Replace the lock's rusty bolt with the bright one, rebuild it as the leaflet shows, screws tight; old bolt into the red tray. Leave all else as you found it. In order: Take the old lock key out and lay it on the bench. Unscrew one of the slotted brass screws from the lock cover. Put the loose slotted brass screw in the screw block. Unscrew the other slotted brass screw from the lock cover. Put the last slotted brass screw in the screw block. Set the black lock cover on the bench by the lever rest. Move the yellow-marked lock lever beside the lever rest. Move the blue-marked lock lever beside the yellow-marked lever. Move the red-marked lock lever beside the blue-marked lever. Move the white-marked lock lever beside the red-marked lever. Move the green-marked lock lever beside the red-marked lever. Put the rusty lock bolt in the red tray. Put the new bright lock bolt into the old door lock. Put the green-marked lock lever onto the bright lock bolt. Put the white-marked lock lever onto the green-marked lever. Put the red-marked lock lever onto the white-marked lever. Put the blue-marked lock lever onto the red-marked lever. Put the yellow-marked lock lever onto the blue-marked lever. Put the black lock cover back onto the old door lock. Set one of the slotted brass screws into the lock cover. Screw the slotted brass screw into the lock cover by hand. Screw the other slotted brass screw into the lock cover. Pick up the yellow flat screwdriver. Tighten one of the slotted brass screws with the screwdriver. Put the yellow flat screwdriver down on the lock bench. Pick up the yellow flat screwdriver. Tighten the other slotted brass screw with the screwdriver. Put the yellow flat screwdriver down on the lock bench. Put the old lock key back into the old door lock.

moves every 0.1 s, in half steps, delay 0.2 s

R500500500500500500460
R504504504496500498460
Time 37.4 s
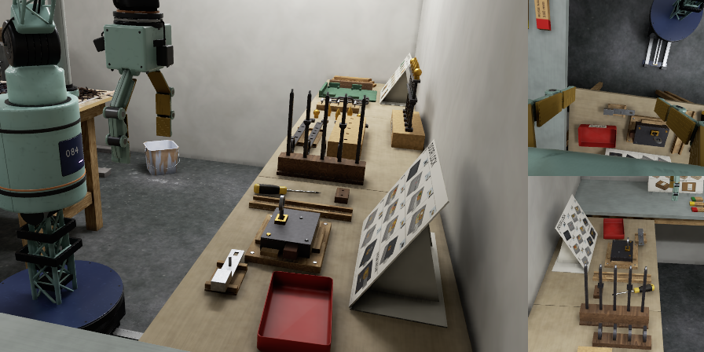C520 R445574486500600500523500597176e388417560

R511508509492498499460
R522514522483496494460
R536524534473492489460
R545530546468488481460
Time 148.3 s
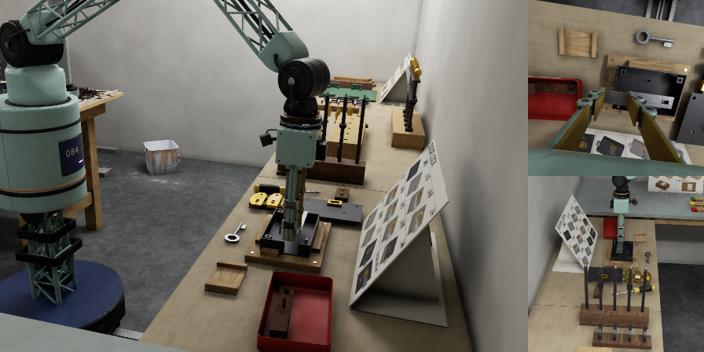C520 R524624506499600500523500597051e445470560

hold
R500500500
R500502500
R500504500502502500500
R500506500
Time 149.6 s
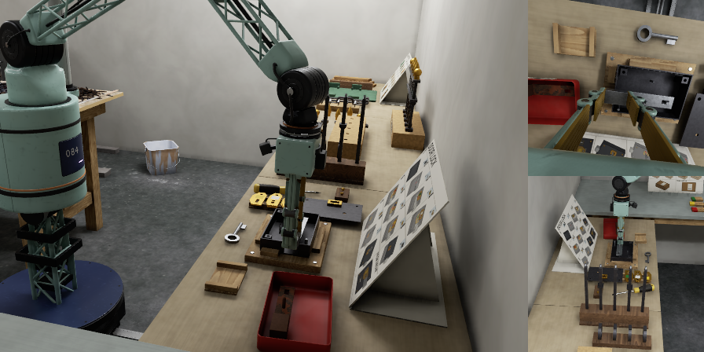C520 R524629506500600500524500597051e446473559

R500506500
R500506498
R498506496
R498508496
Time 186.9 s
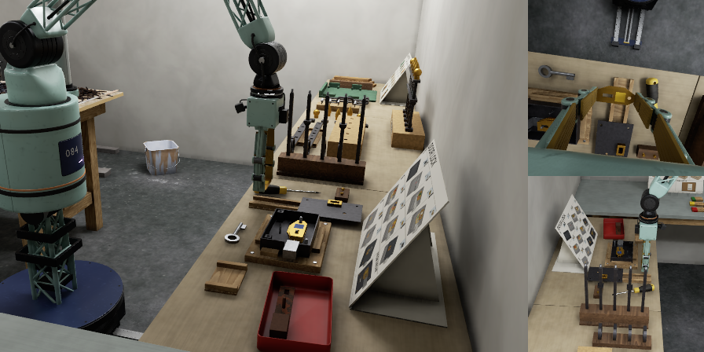C520 R508622578500600500524500597090e444441600

R542502403
R542502403
R542502405
R542502405
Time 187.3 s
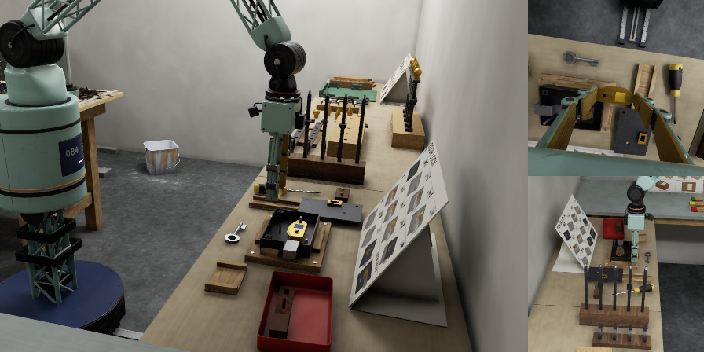C520 R517621558499600502524499597090e446449588

R542500405
R536508420
R524520443
R515526466
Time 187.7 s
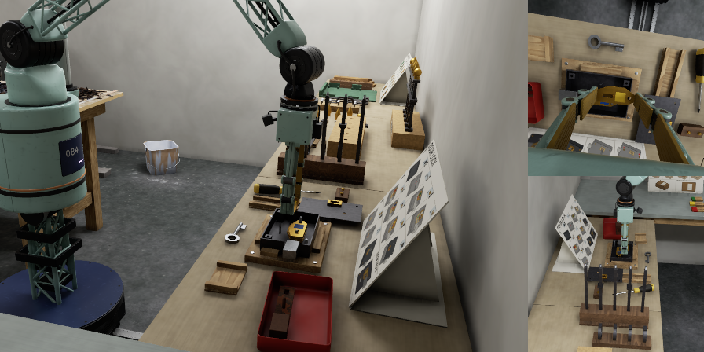C520 R526621537499600502524499597090e448459577

R506522485
R502516498
R500508502
R500504502
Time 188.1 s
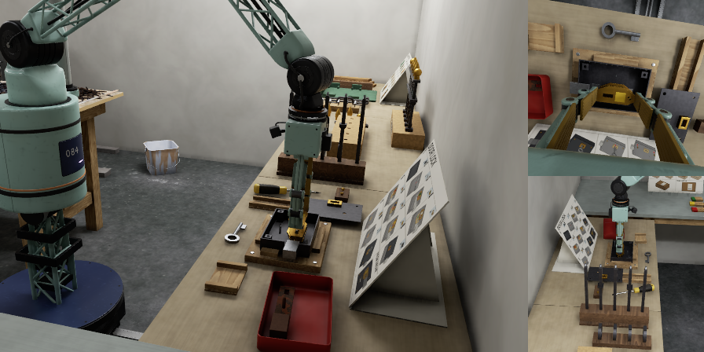C520 R530626529500600501524499597090e450466572

hold
hold
R500502500
R500504500
R500506500
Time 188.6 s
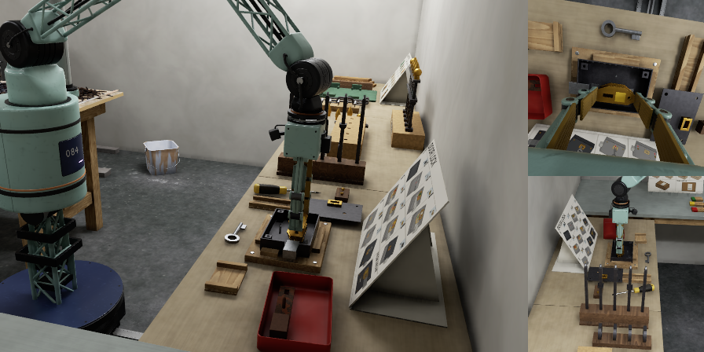C520 R530627529500600500524500597090e450466572

R498508500
R498508500
R500510500
R500508500
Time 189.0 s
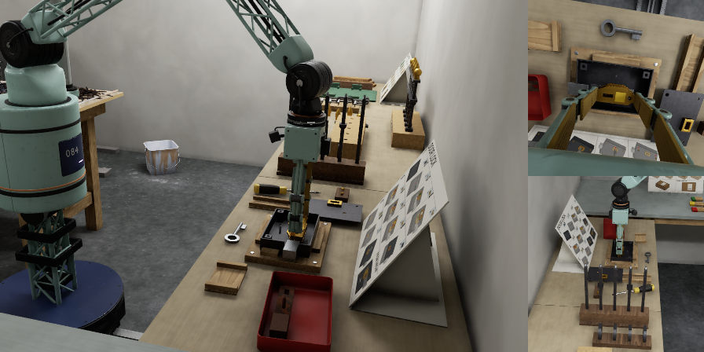C520 R530628529500600500524500597090e451467572

R500510500
R500508500
R500508500
R500506500
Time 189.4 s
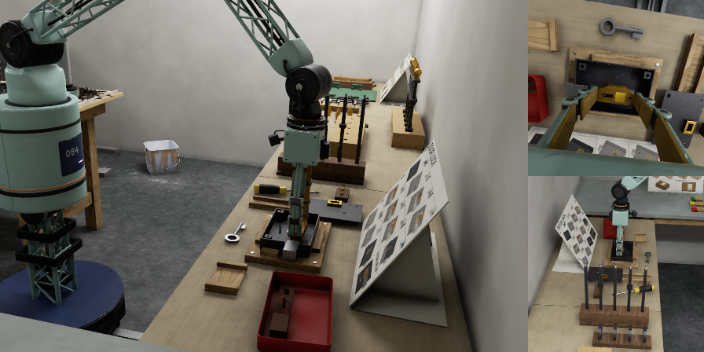C520 R530630529500600500524500597090e451468572

R500506500
hold
hold
R500502500500500500513
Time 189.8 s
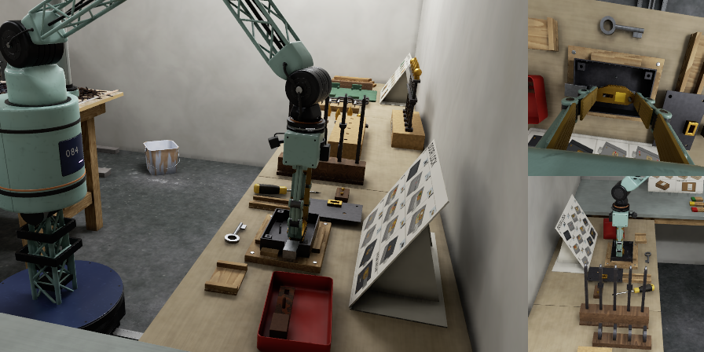C520 R530632529500600500524500597090e452469571

hold
hold
hold
R500490500
R500476500
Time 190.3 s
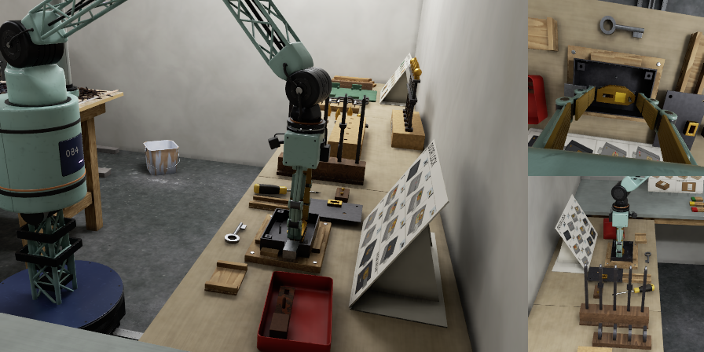C520 R530632529500600500524500597103e452470571

R507458511
R519444530
R534450557
R547472580
